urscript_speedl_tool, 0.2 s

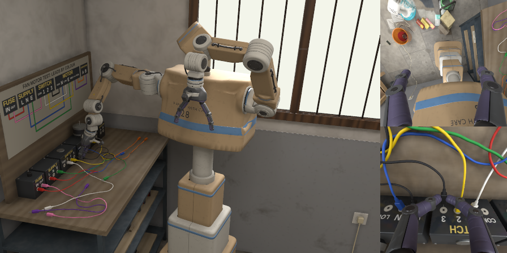R -550 931 1776, -34 94 8, -21 0 -98, 6, tips 0 -11 146, 0 11 146. L 31 529 1304, 0 100 0, -90 0 44, 126, tips 0 75 146, 0 -74 147. Base. Camera 981, 1 38 92, 100 -3 0

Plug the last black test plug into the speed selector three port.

speedl(in_tool([-0.054, 0.004, 0.015, 0.00, -0.02, 0.02]), a=5) # right
rq_move(255) # right
set_thumb([0.000, 0.000, 0.000]) # right
set_index([0.000, 0.000, 0.000]) # right
speedl(in_tool([0.000, 0.000, 0.000, 0.00, 0.00, 0.00]), a=5) # left
rq_move(0) # left
set_thumb([0.000, 0.000, 0.000]) # left
set_index([0.000, 0.000, 0.000]) # left
set_base([0.000, 0.000, 0.00])
